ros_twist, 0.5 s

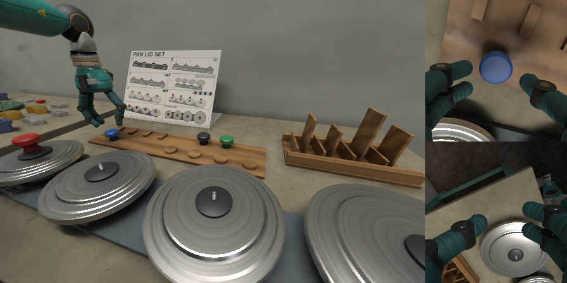R 305 -429 281, 0 0 -100, -94 35 0, 33, tips 0 -17 145, 12 33 146, -12 33 146. L 500 472 64, 1 1 -100, 30 -95 0, 45, tips 0 32 146, 12 -30 147, -12 -31 147. Base. Head 19 29. Camera 193 30 234, 83 29 -49, 33 -94 0

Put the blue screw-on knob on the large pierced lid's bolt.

right_twist: {linear: {x: 0.000, y: 0.000, z: 0.000}, angular: {x: 0.00, y: 0.00, z: 0.00}}
right_gripper: {position: 0.033}
right_thumb: {thumb_x: 0.000, thumb_y: 0.000, thumb_z: 0.000}
right_index: {index_x: 0.000, index_y: 0.000, index_z: 0.000}
right_middle: {middle_x: 0.000, middle_y: 0.000, middle_z: 0.000}
left_twist: {linear: {x: 0.000, y: -0.002, z: -0.064}, angular: {x: 0.00, y: 0.00, z: 0.00}}
left_gripper: {position: 0.045}
left_thumb: {thumb_x: 0.000, thumb_y: 0.000, thumb_z: 0.000}
left_index: {index_x: 0.000, index_y: 0.000, index_z: 0.000}
left_middle: {middle_x: 0.000, middle_y: 0.000, middle_z: 0.000}
cmd_vel: {linear: {x: 0.000, y: 0.000}, angular: {z: 0.000}}
head: {pan: 0.00, tilt: 0.00}
